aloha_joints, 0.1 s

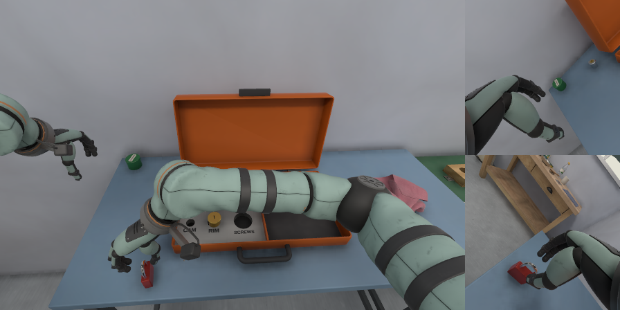R joints 81 20 -65 99 101 -70 9, 361 154 69, -1 5 -100, -17 98 5, 34, tips 12 16 105, 17 63 105, 3 63 106. L joints 81 86 -65 113 88 -72 74, 550 301 160, 6 0 -100, -100 1 -6, 60, tips 13 -3 105, 18 -76 106, 3 -76 106. Torso joints 220. Base. Camera 165 -4 493, 77 -6 -64, -6 -100 1
[1.414, 1.505, -1.136, 1.968, 1.536, -1.259, 1.294, 0.74, 0.013, -0.003, 0.105, 0.018, -0.076, 0.106, 0.003, -0.076, 0.106, 1.422, 0.348, -1.132, 1.728, 1.755, -1.214, 0.163, 0.42, 0.012, 0.016, 0.105, 0.017, 0.063, 0.105, 0.003, 0.063, 0.106, 0.220, 0.000, 0.000, 0.000]

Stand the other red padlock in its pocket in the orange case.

[1.415, 1.505, -1.136, 1.968, 1.536, -1.259, 1.294, 0.74, 0.013, -0.003, 0.105, 0.018, -0.076, 0.106, 0.003, -0.076, 0.106, 1.380, 0.340, -1.152, 1.722, 1.707, -1.189, 0.138, 0.42, 0.012, 0.016, 0.105, 0.017, 0.063, 0.105, 0.003, 0.062, 0.105, 0.220, 0.000, 0.000, 0.000]
